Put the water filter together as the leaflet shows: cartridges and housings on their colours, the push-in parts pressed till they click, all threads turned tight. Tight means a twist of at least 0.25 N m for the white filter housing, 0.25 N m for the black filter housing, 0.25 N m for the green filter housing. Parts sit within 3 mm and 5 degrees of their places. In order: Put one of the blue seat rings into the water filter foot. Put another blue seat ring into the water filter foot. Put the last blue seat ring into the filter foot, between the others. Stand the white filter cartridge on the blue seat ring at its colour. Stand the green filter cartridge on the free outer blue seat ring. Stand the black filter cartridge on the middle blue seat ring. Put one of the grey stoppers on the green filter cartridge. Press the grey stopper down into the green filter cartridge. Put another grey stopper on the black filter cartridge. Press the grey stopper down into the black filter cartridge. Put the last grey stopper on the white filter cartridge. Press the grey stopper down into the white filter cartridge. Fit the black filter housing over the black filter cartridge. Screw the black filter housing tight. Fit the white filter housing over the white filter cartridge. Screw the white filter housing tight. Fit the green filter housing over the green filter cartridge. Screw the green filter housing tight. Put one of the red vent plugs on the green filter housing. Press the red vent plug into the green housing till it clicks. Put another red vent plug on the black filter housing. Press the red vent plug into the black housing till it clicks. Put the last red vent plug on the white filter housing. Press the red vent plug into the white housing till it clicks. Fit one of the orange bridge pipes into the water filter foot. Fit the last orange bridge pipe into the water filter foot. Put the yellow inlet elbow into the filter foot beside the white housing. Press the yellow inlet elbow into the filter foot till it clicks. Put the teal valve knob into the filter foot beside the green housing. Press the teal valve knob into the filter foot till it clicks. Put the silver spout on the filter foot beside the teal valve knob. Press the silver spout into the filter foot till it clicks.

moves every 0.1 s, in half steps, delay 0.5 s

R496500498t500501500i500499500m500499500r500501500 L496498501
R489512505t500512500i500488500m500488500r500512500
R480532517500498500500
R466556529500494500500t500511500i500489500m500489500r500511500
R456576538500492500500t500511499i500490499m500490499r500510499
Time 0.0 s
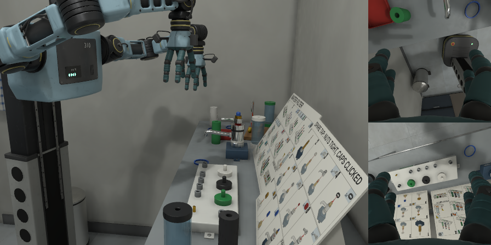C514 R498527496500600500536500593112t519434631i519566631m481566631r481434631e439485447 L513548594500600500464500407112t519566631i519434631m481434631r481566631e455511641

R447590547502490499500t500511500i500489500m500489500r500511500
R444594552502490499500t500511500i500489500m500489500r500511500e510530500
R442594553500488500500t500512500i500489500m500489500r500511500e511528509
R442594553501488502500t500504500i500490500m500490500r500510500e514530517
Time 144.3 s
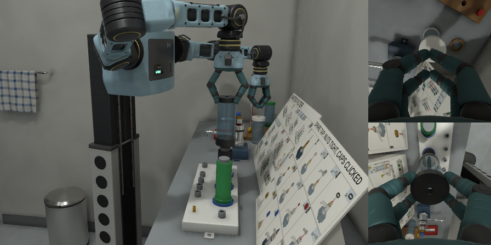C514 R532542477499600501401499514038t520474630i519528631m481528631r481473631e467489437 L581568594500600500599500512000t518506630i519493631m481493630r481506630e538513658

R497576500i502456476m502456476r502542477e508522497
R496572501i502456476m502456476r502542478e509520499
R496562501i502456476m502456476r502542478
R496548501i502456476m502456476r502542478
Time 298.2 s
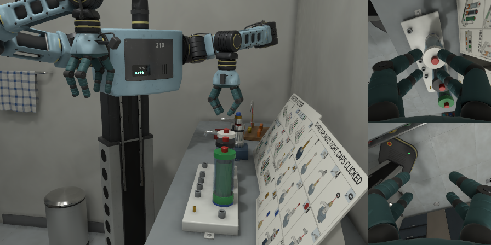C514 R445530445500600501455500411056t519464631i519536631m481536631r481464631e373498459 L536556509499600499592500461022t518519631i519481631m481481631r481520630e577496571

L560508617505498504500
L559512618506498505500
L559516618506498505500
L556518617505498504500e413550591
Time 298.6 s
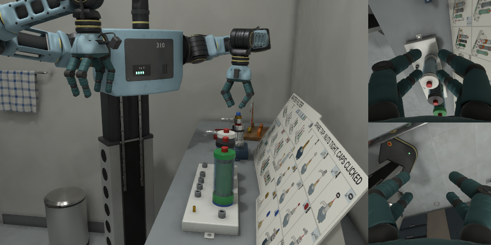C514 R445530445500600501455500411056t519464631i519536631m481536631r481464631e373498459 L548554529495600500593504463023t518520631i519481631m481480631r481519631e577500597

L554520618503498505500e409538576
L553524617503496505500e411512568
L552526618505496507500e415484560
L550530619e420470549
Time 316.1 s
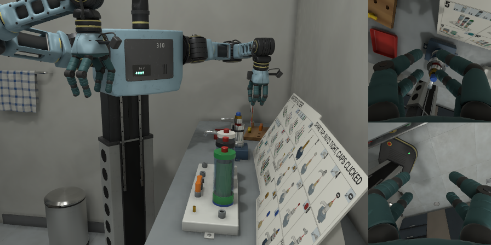C514 R445530445500600500455500411056t519464631i519536631m481536631r481464631e373498459 L575561575496598520514520403019t518517631i519482631m481482631r481517631e555514634

L547546626503454500500
L544546628503454500500e481504508
L540548629503454498500e491510504
L534550628503454498500e497512502
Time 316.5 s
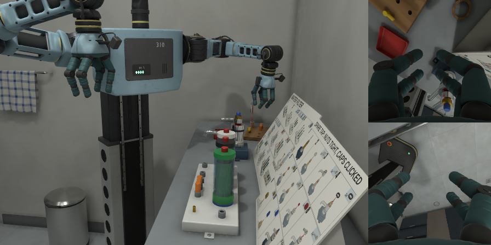C514 R445530445500600500455500411056t519464631i519536631m481536631r481464631e373498459 L585568596490598519541521411019t518517631i519482631m481482631r481517631e542509643

L530552628503454498500e507510500
L525550622503456500500e510514493
L519548614504460499500
L513542598504466499500
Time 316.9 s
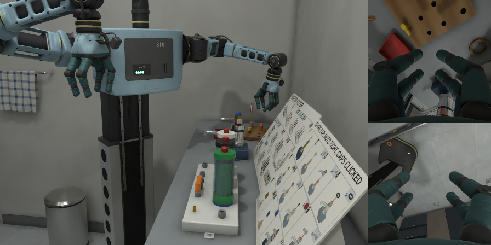C514 R445530445500600500455500411056t519464631i519536631m481536631r481464631e373498459 L594576618484597516565523427019t518517631i519482631m481482631r481517631e537507645

L507538586503470498500
L502536572502476499500
L498534560502482499500
L498524538
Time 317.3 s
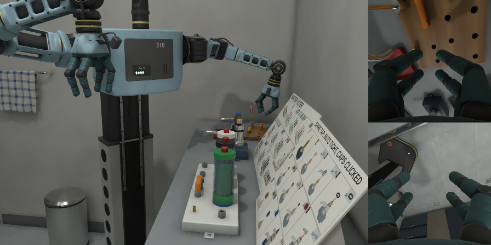C514 R445530445500600500455500411056t519464631i519536631m481536631r481464631e373498459 L599585639479597511582524448019t518517631i519482631m481482631r481517631e538510645

hold
hold
hold
hold
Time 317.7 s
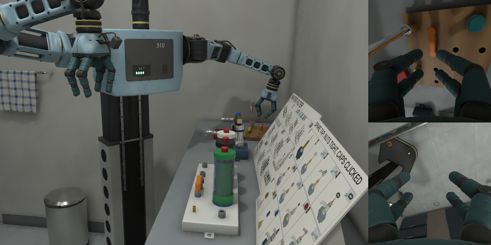C514 R445530445500600500455500411056t519464631i519536631m481536631r481464631e373498459 L601593655477597507591524465019t518517631i519482631m481482631r481517631e542513643

hold
hold
L496500498
hold
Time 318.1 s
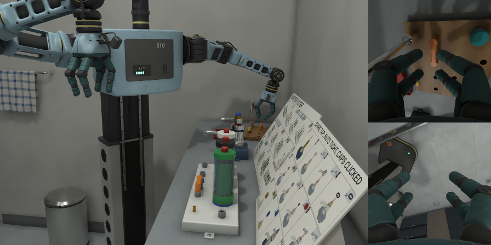C514 R445530445500600500455500411056t519464631i519536631m481536631r481464631e373498459 L601595657477597508591524466019t518517631i519482631m481482631r481517631e543514642

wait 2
L496518501500494500500t500502500i500498500m500498500r500502500
L493536500502490499500
L493550500e513520494
L496550501e511522492
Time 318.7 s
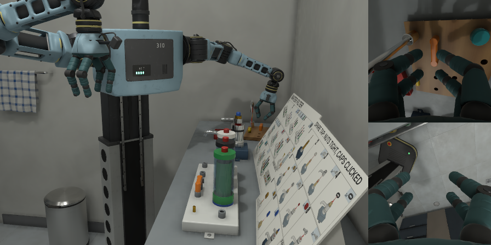C514 R445530445499600500455500411056t519464631i519536631m481536631r481464631e373498459 L601595657477597508591524466019t518517631i519482631m481482631r481517631e543514643

L498544501500500500500e515524490
L498534501
L499518498
hold
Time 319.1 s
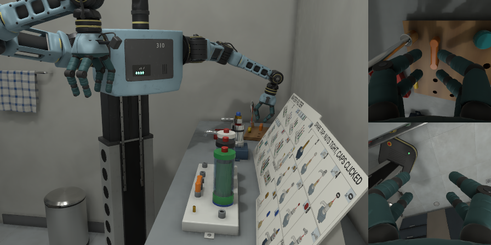C514 R445530445500600500455500411056t519464631i519536631m481536631r481464631e373498459 L600599657477597508592524470022t518519631i519481631m481481631r481519631e543515642

hold
L498500501
hold
hold
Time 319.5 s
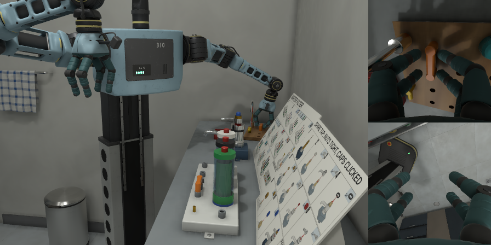C514 R445530445500600500455500411056t519464631i519536631m481536631r481464631e373498459 L600607657477597508592525470023t518519631i519480631m481480631r481519631e546519640

Lt500496500i500505500m500506500r500495500
L500498500
Lt500496500i500505500r500495500
L498498501t500496500i500505500m500506500r500495500
Lt500496500i500505500m500506500r500495500
Lt501500500i500501499m500502499r500499499
